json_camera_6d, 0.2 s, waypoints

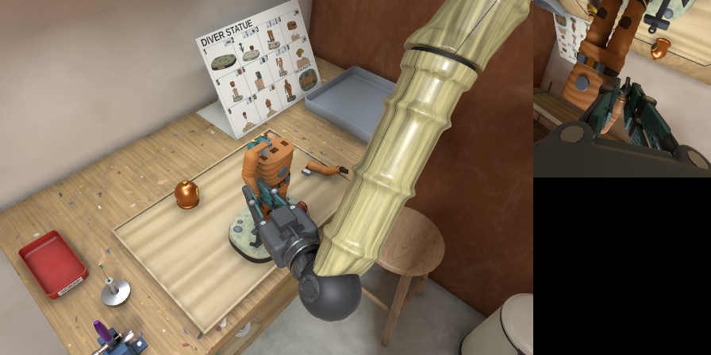R -15 36 680, -45 -52 73, -87 44 -22, 18. Base. Camera 725, 3 -69 -73
{"arm": {"position": [-0.015, 0.036, 0.680], "rotation": [0.206, 0.736, 0.645, -0.871, 0.439, -0.222], "gripper": 0.018}, "base": [0.000, 0.000, 0.000]}

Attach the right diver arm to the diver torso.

{"arm": {"position": [-0.013, 0.040, 0.687], "rotation": [0.221, 0.722, 0.655, -0.866, 0.454, -0.209], "gripper": 0.000}, "base": [0.000, 0.000, 0.000]}
